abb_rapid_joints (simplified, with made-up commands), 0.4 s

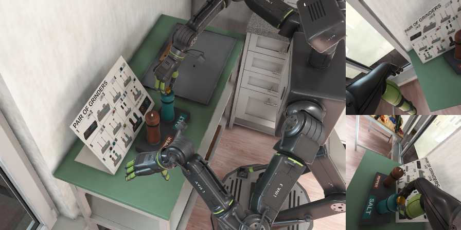R joints 106 30 -112 97 93 -38 12, 514 -28 993, 2 -2 -100, 57 82 0, 19, tips 15 29 124, 24 63 125, 6 63 125, -10 41 57, -21 40 52. L joints 32 59 -9 114 56 -90 25, 475 370 1025, 0 0 -100, -100 0 0, 96, tips 15 12 123, 21 -106 124, 4 -106 125, -13 -107 122, -28 -104 102. Torso joints 436. Base. Camera 260 935 2085, 15 -60 -78, -97 -23 0
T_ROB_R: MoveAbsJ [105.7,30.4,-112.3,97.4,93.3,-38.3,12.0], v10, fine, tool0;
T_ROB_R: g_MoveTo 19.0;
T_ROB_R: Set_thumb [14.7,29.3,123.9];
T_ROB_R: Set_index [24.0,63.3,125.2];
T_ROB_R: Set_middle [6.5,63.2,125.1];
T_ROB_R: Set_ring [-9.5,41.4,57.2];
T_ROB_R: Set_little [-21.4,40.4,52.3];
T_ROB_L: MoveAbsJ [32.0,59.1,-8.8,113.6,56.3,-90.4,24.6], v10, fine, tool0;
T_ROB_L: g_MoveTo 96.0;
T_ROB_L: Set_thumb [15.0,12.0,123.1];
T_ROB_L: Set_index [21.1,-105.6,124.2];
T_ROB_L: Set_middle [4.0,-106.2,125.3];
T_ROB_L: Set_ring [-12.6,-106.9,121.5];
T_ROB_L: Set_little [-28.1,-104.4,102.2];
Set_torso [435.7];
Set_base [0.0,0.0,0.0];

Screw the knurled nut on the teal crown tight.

T_ROB_R: MoveAbsJ [108.0,25.6,-113.2,105.2,64.7,-54.3,71.0], v80, fine, tool0;
T_ROB_R: g_MoveTo 4.3;
T_ROB_R: Set_thumb [16.7,39.2,122.0];
T_ROB_R: Set_index [23.0,57.3,123.2];
T_ROB_R: Set_middle [6.3,58.1,123.1];
T_ROB_R: Set_ring [-10.5,42.4,56.3];
T_ROB_R: Set_little [-21.4,41.5,51.0];
T_ROB_L: MoveAbsJ [31.9,59.1,-8.8,113.6,56.2,-90.3,24.6], v10, fine, tool0;
Set_base [0.0,-0.2,0.0];
